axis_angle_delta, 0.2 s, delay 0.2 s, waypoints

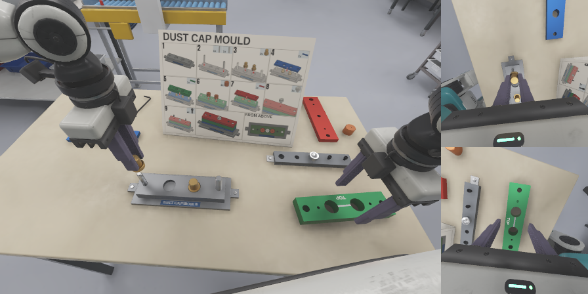R 269 -336 61, 0 0 -100, -99 10 0, 78. L 416 130 127, 0 1 -100, 97 -24 0, 21. Base. Camera 145 -14 467, 62 -11 -77, -18 -98 0

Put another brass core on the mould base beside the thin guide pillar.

right position: 0.0 0.1 0.0; rotation: 0.09 0.41 0.91 0.7
left position: -2.0 -5.5 -5.8; rotation: -0.74 -0.24 0.63 0.7; gripper: 0.0
base: 0.0 0.0 0.0
